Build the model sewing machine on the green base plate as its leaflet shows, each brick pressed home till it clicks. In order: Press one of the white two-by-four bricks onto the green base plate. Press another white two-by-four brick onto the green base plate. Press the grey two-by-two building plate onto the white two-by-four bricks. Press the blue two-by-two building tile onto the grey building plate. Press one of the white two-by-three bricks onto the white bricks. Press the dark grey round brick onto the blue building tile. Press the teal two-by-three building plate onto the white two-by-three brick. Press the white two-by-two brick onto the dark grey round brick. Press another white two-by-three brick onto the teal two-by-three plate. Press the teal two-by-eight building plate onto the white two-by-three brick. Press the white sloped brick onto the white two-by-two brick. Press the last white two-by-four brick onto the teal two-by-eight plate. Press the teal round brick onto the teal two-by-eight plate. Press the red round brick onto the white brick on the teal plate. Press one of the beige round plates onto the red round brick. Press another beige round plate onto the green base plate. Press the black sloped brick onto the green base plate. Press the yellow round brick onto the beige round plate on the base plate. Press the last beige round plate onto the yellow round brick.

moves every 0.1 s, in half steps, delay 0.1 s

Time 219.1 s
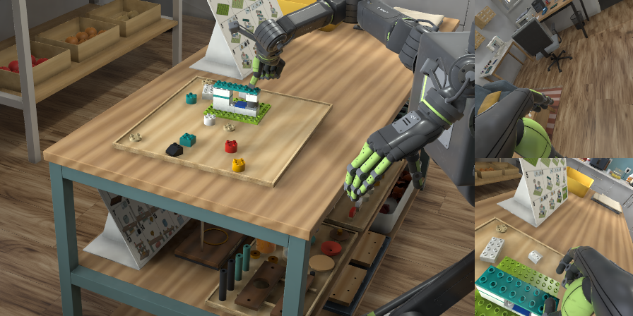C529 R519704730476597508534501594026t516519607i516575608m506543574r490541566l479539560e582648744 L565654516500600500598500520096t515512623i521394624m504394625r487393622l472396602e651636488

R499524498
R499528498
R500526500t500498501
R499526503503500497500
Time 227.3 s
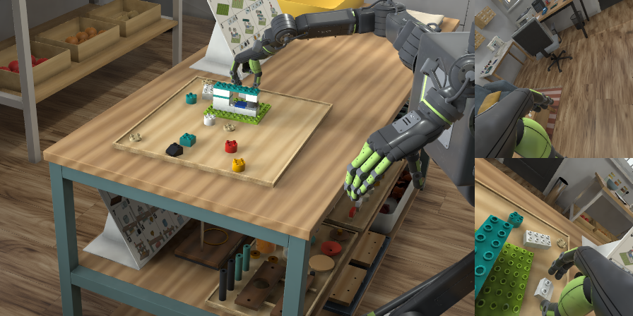C529 R513717756500600500418500558041t514519624i523575625m506575625r490540566l479539559e608660751 L565654516500600500598500520096t515512623i521394624m504394625r487393622l472396602e651636488

R500520500
R499510498
R499502498
hold
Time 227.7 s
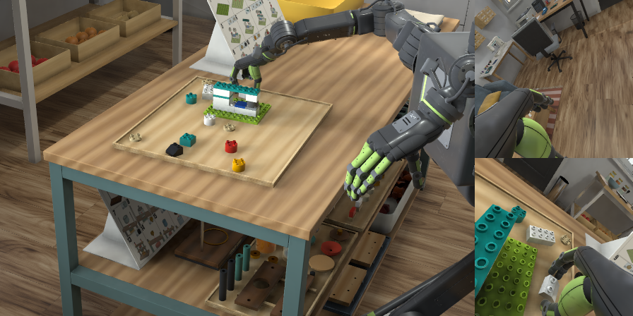C529 R513720756500600500418500558041t514519624i523575625m506575625r490540566l479539559e608659751 L565654516500600500598500520096t515512623i521394624m504394625r487393622l472396602e651636488

hold
Rt501505500i500496500m500496500
hold
Ri500496500m500496500
Rt500503500i500496500m500496500
Rt500503500i500496500m500496500
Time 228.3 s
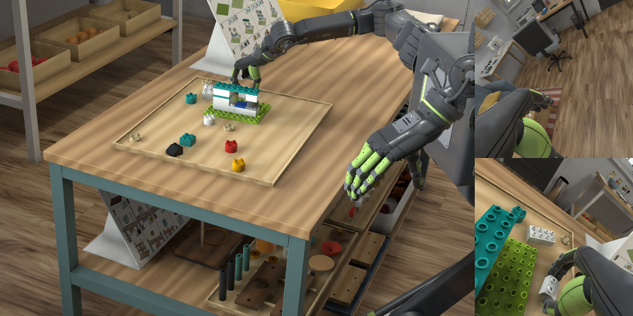C529 R513720756500600500418500558032t515524624i523571625m506571625r490540566l479539559e608659751 L565654516500600500598500520096t515512623i521394624m504394625r487393622l472396602e651636488

Ri500496500m500496500
Rt499500500i501500500m499500500
Rt501512497i500496499m500495498r500500498l500500499
Rt502523493i499490497m500490496r500500497l500500497
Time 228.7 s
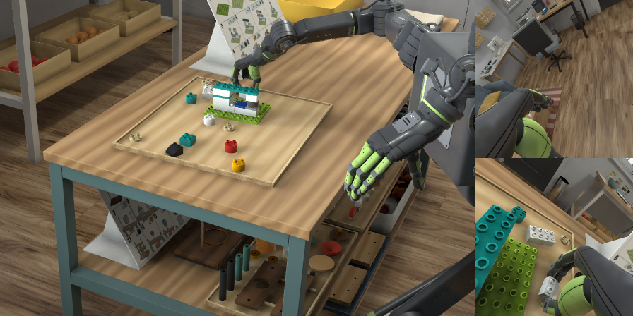C529 R513720756500600500418500558029t515525624i524569625m506568625r490540566l479539559e608659751 L565654516500600500598500520096t515512623i521394624m504394625r487393622l472396602e651636488

Rt503530489i498486495m500486494
Rt503528490i498486496r500500497l501500497
Rt503529490i498485496m499485495r500500497
R499482498500502500500l501501498
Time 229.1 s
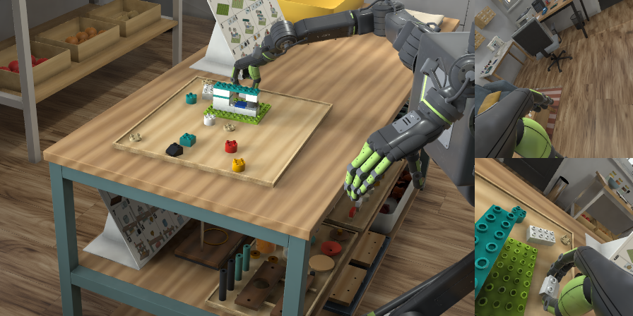C529 R513720756500600500418500558026t515527624i524568625m507568625r490540563l479539556e608659751 L565654516500600500598500520096t515512623i521394624m504394625r487393622l472396602e651636488

R499456498500504500500r500500497l500500498
R500444496500512500500l500500498
R500446489500524500500
R500452483500532500500r500501497l500501498
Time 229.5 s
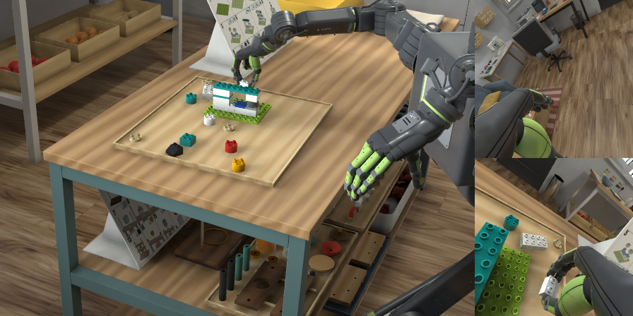C529 R513710755500600500425500566026t515527624i524568625m507568625r490540559l479540553e607659751 L565654516500600500598500520096t515512623i521394624m504394625r487393622l472396602e651636488

R500462478500536500500
R501470476499536498500
R502474473501536497500
R502478471502536499500r499501499l500501499
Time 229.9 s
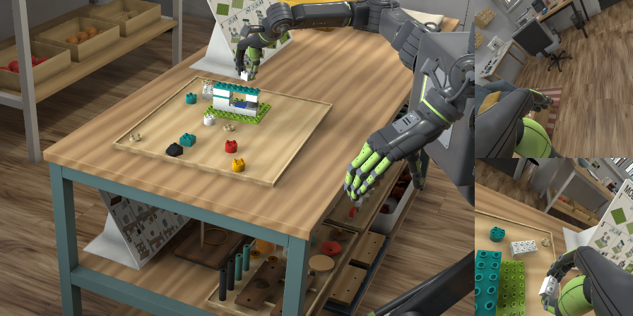C529 R513704750500600500443500582026t515527624i524568625m507568625r490541557l479541552e603656750 L565654516500600500598500520096t515512623i521394624m504394625r487393622l472396602e651636488

R502480471500536500500
R504482471499536498500
R503484469499536498500m499485494r500502499
R503488469500536500500
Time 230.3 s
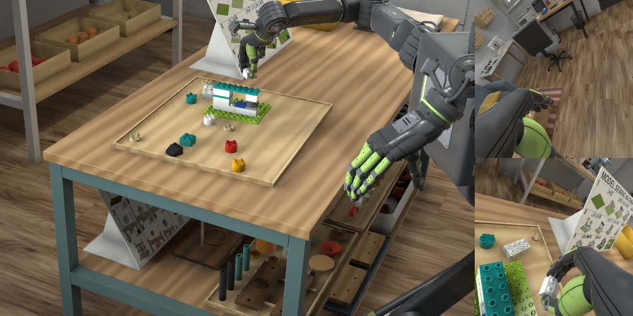C529 R514699743500600500471500596026t515527624i524568625m507568625r490542556l478542551e592651748 L565654516500600500598500520096t515512623i521394624m504394625r487393622l472396602e651636488

R503488469500536500500
R503486469499536498500
R504486466499536498500e458472480
R503488464499536498500
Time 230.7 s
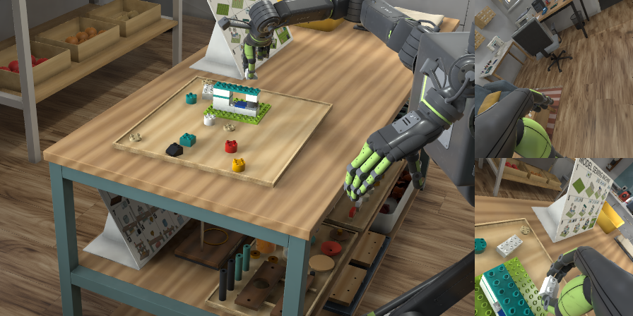C529 R515697736501600500499500600026t515527624i524568625m506568625r490543556l478542551e583646745 L565654516500600500598500520096t515512623i521394624m504394625r487393622l472396602e651636488

R503486464500534500500
R504490462498534501500
R506492459498534501500
R503504464499528498500
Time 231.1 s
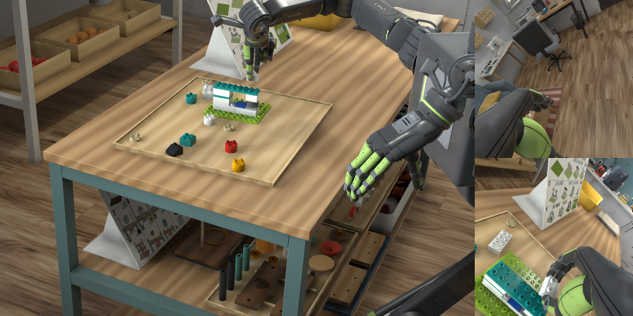C529 R515695728500600499522501598026t515527624i524568625m506568625r490543556l478542551e577643741 L565654515500600500598500520096t515512623i521394624m504394625r487393622l472396602e651636488

R503518475499518498500e476488483
R503520486500510500500e488494492
R500510496
hold
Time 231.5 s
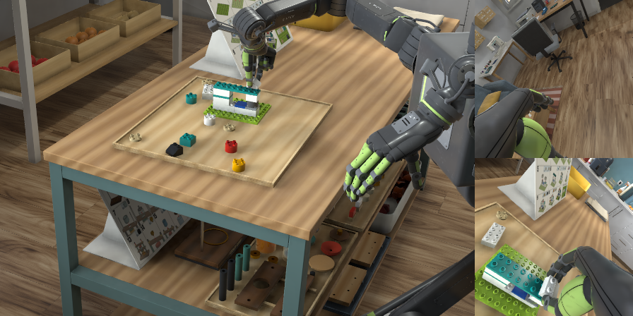C529 R516698724500600500534500594026t515527624i524568625m506568625r490543556l478542551e572641738 L565654515500600500598500520096t515512623i521394624m504394625r487393622l472396602e651636488

R500498500
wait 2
R502500499
R502502499500498500500
R502506499
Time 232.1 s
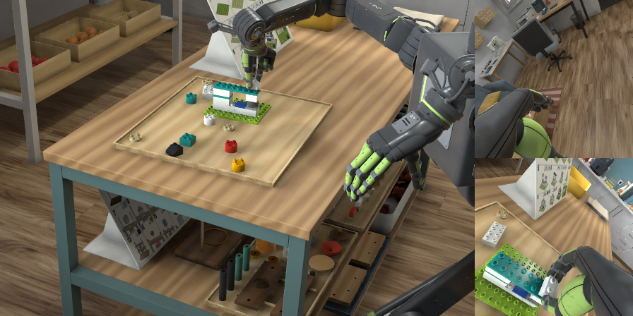C529 R516698723500600499533500594026t515527624i524568625m506568625r490543556l478542551e571641738 L565654515500600500598500520096t515512623i521394624m504394625r487393622l472396602e651636488

R500506500
hold
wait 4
R503500501
hold
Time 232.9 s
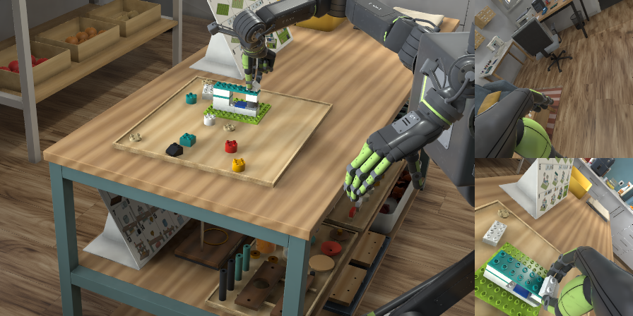C529 R516699723500600499533500594026t515527624i524568625m506568625r490543556l478542551e571642738 L565654515500600500598500520096t515512623i521394624m504394625r487393622l472396602e651636488

R503498501
hold
hold
R500500500503500501500
R497502499
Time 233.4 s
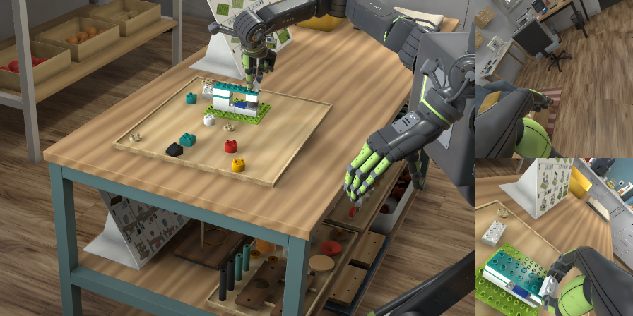C529 R516699724500600499533500594026t515527624i524568625m506568625r490543556l478542551e572642738 L565654515500600500598500520096t515512623i521394624m504394625r487393622l472396602e651636488

R499504498
R500506500502500499500
R500510500
R502516499
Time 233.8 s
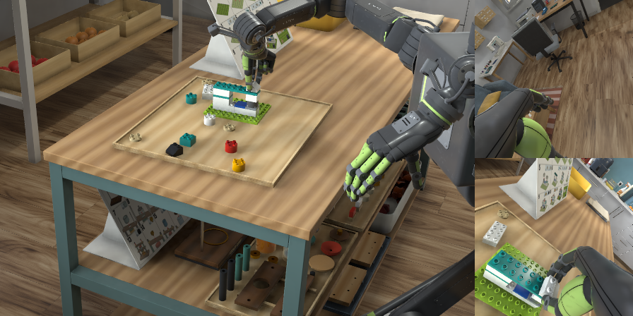C529 R516700724500600501533499594026t515527624i524568625m506568625r490543556l478542551e571642737 L565654515500600500598500520096t515512623i521394624m504394625r487393622l472396602e651636488

R503522501
R501524502
R501522502
R501520502
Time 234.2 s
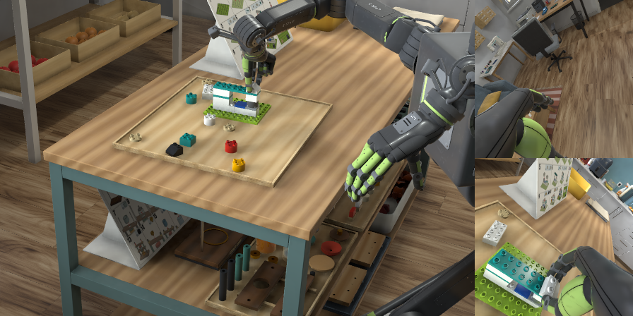C529 R516701723499600502533498594025t515527624i524568625m506567625r490543556l478542551e570642737 L565654515500600500598500520096t515512623i521394624m504394625r487393622l472396602e651636488

R501512502
R501502502
R501502502
hold
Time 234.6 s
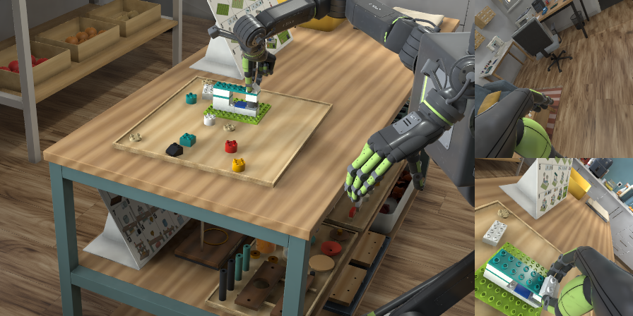C529 R516701724500600502533498594026t515527624i524568625m506567625r490543556l478542551e571642737 L565654515500600500598500520096t515512623i521394624m504394625r487393622l472396602e651636488

hold
R501500502t501515496i499493498m500493498
Rt499500500i500499500m500499500
R500500500t500498500i500502500m500502500
Rt500496500i500504500m500504500
Rt500493500i500507500m500507500r500499502l500499501
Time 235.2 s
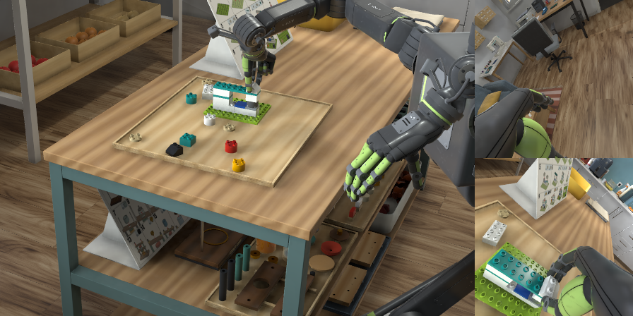C529 R516701724500600502533498594030t515524624i524569625m506569625r490543556l478542551e571642737 L565654515500600500598500520096t515512623i521394624m504394625r487393622l472396602e651636488

Ri500506500m500506500r500496504l501497503
Rt500496500i500503500m500503500r500499505l501498505
R501494502t500499500r500499503
R499472503500498500500r500501505l500500502
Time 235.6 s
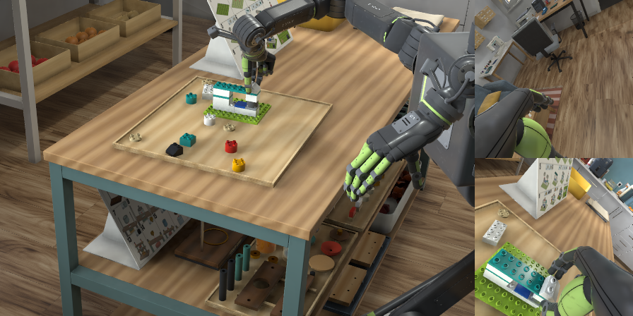C529 R516701724500600502533498594042t515518624i524575625m506575625r490541560l479539555e571642737 L565654515500600500598500520096t515512623i521394624m504394625r487393622l472396602e651636488

R496454506500492500500l500500502
R488460513499480498500
R478474521499470496500r500500502
R474490527500466494500l501500502
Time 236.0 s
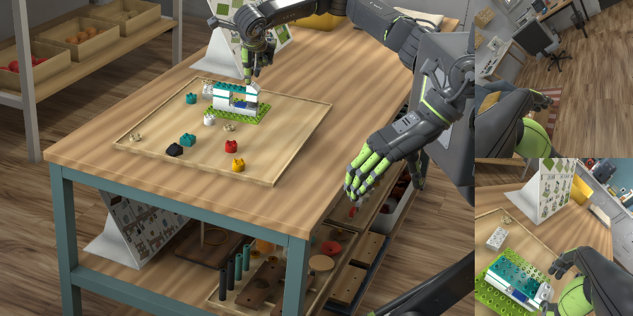C529 R514694725501600501526499597042t515518624i524575625m506575625r490541564l478539557e572641738 L565654515500600500598500520096t515512623i521394624m504394625r487393622l472396602e651636488

R474500527500466494500r500499501
R477506524500464494500r500499501
R478508521500464496500l500500501
R479508519500464496500
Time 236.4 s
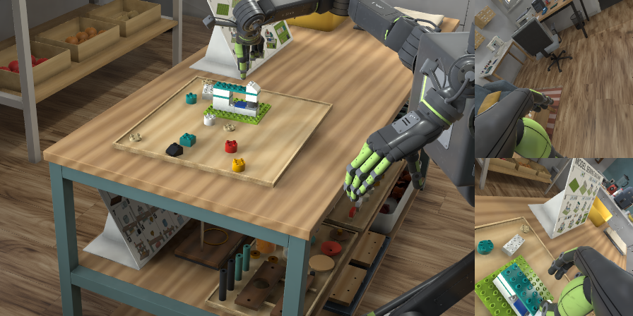C529 R509694731506600501499499600042t515518624i524575625m506575625r490541566l479539559e574641740 L565654516500600500598500520096t515512623i521394624m504394625r487393622l472396602e651636488

R481508518500466496500
R481508518500466496500
R481508518502464495500e514502508
R481510518503464497500e514502508
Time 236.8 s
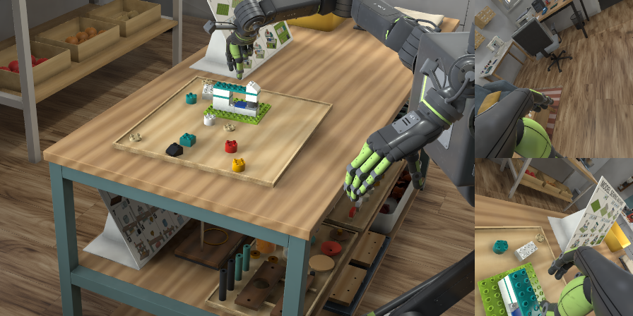C529 R504696735509600503472500596042t515518624i524575625m506575625r490540566l479539559e577643741 L565654516500600500598500520096t515512623i521394624m504394625r487393622l472396602e651636488

R483508517503466497500
R483508517502466495500
R483508517502464495500
R483508517503464497500
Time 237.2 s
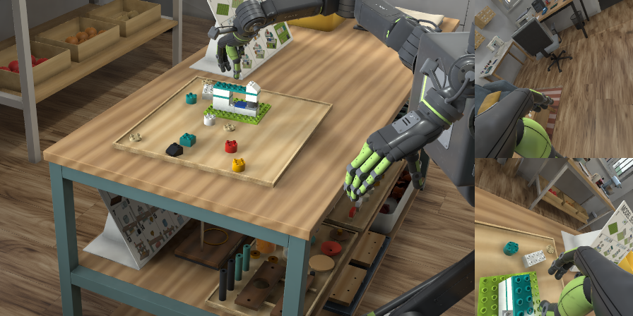C529 R500698740512599508444500583042t515518624i524575625m506575625r490540566l479539559e580644743 L565654516500600500598500520096t515512623i521394624m504394625r487393622l472396602e651636488

R482508515504466499500
R483508517503466497500
R481508518503464497500
R481508516504464499500
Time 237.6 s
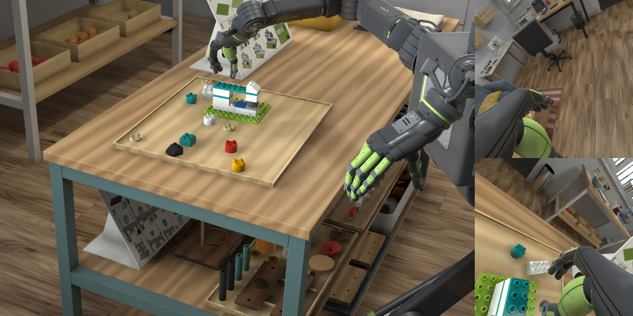C529 R496701744512598514424500565042t515518624i524575625m506575625r490540566l479539559e583646744 L565654516500600500598500520096t515512623i521394624m504394625r487393622l472396602e651636488

R483510517506466498500
R484510519506466498500
R482510520506464498500
R479512519504464499500
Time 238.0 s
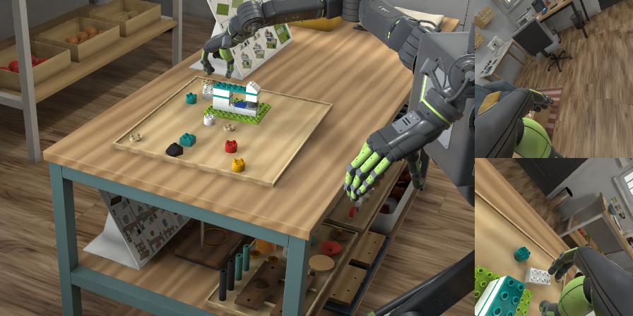C529 R492703748510598520411500545042t515518624i524575625m506575625r490540566l479539559e584647745 L565654516500600500598500520096t515512623i521394624m504394625r487393622l472396602e651636488

R479516519504464499500
R480520521506466498500
R481524518506468498500
R486528514503478501500
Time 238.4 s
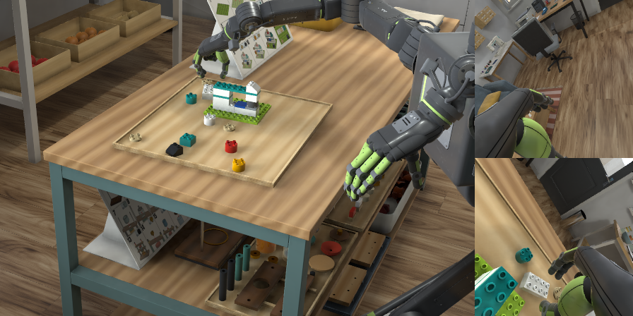C529 R487707753505597525402500520042t515518624i524575625m506575625r490540566l479539559e583648745 L565654516500600500598500520096t515512623i521394624m504394625r487393622l472396602e651636488

R493530509503486501500
R499518503
hold
hold
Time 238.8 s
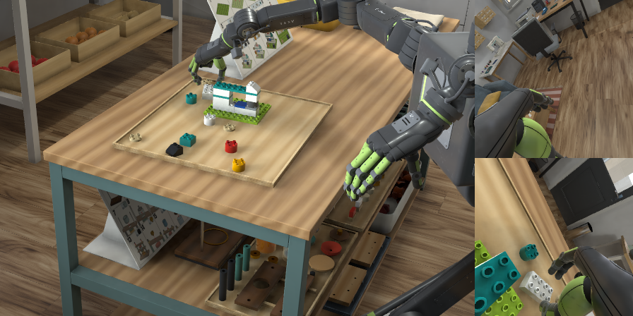C529 R485713756502596528400500507042t515518624i524575625m506575625r490540566l479539559e582649744 L565654516500600500598500520096t515512623i521394624m504394625r487393622l472396602e651636488

hold
hold
hold
R500506500
R500514500
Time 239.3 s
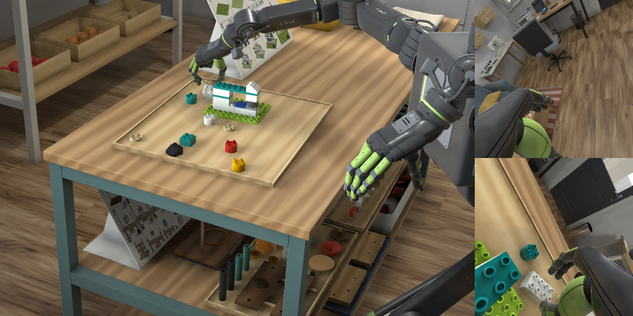C529 R485713755502596528400500507042t515518624i524575625m506575625r490540566l479539559e582649744 L565654516500600500598500520096t515512623i521394624m504394625r487393622l472396602e651636488

R499522498500498500500
R501526497
R502524499
R500520500
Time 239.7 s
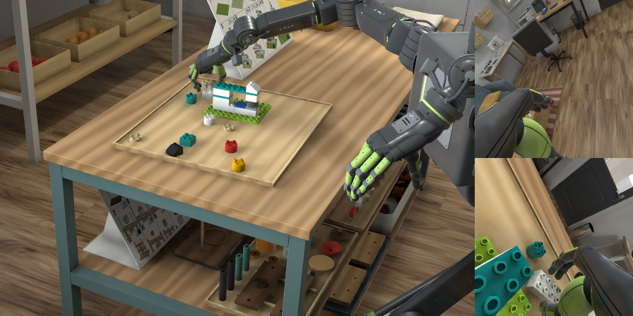C529 R485718755502596528400500507042t515518624i524575625m506575625r490540566l479539559e581650744 L565654516500600500598500520096t515512623i521394624m504394625r487393622l472396602e651636488

hold
R502502499
R502498499
hold
Rt500505500i500495500m500495500
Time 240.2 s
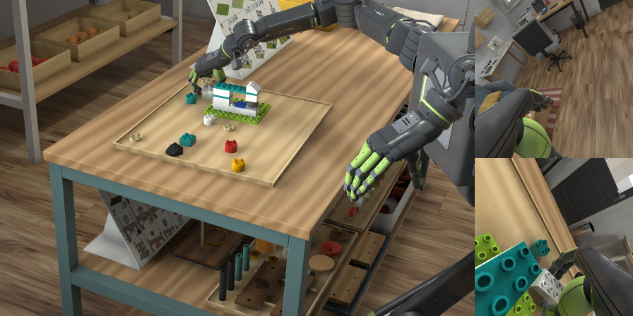C529 R485720755502596528400500507042t515518624i524575625m506575625r490540566l479539559e580650744 L565654516500600500598500520096t515512623i521394624m504394625r487393622l472396602e651636488

hold
Rm500495500
Rt500504500i500495500m500495500
Rm500495500
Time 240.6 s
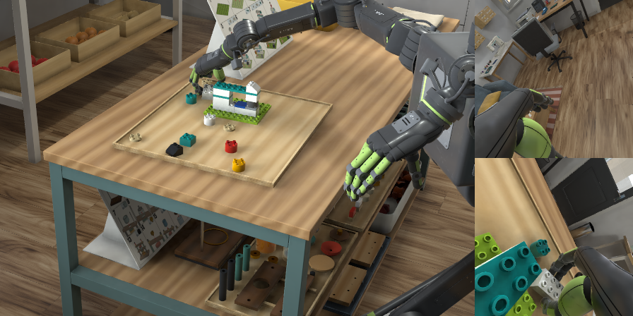C529 R485720755502596528400500507032t515523624i524571625m506570625r490540566l479539559e580650744 L565654516500600500598500520096t515512623i521394624m504394625r487393622l472396602e651636488

Rt500504500i500495500m500495500
Rt501500500i500499500m500499500
Rt501512497i499495499m500495498r500500499l500500499
Rt502524493i499490497m499490496r500500497l501500497
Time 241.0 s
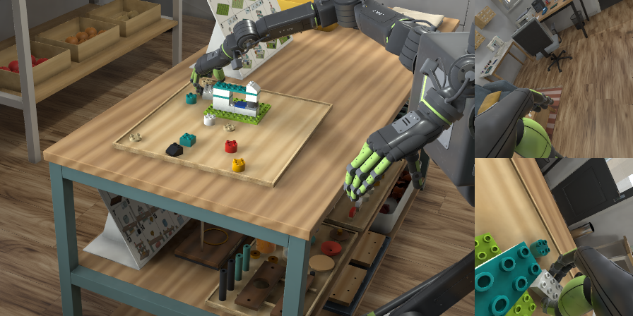C529 R485720755502596528400500507029t515523625i524567626m506567626r490540566l479539559e580650744 L565654516500600500598500520096t515512623i521394624m504394625r487393622l472396602e651636488

Rt503532489i498486496m499486494
Rt503530490r500500497l501501497
Rt503530489i498484495m499484493r500500497l501500498
R500492500l500500498
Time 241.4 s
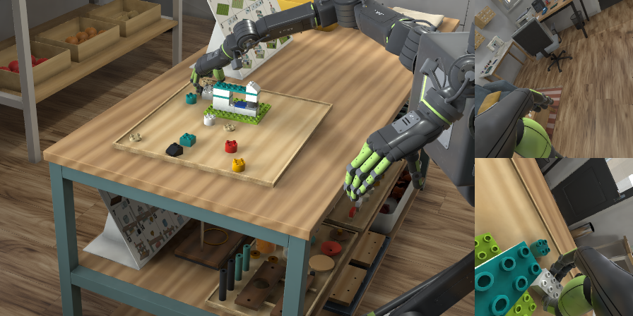C529 R485720755502596528400500507026t515526624i523567625m506567625r490540563l479539556e580650744 L565654516500600500598500520096t515512623i521394624m504394625r487393622l472396602e651636488

R499470498500502500500r500500497l500500498
R501448497500506500500
R502448495500518500500t502530489r500501497l500501498
R503458492500530500500
